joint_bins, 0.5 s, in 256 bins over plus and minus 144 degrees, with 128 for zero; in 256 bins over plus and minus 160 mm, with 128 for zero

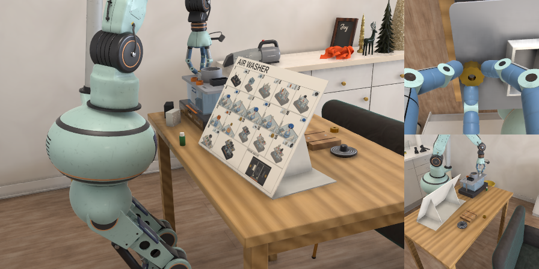R joints -40 14 115 -8 44 167, 314 268 164, 0 0 -100, -54 -84 0, 24, tips 0 -20 147, 17 10 147, -18 9 147. Torso joints 259. Base. Camera -182 -1335 496, 28 90 -34, 95 -31 -4

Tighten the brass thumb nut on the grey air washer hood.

128 128 128 128 128 88 59 128 125 128 131 130 128 124 131 128 128 128 128 128
